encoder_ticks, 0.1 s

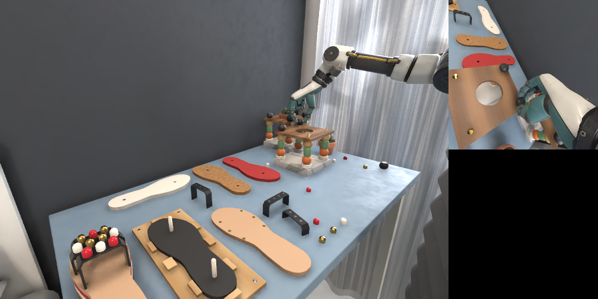R joints 15 42 86 56 -68 -25, 496 -451 150, -1 0 -100, 94 35 0, 16, tips 13 32 123, 25 62 125, 6 63 124, -10 40 60, -20 39 55. Torso joints 439. Base. Camera 234 409 346, 55 -77 -33, -82 -57 -4
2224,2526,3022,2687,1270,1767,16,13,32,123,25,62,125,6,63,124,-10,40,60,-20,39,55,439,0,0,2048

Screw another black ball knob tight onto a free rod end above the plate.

2169,2481,3100,2452,1304,2099,2,19,46,119,22,53,122,6,56,122,-10,41,58,-20,39,53,439,0,0,2048
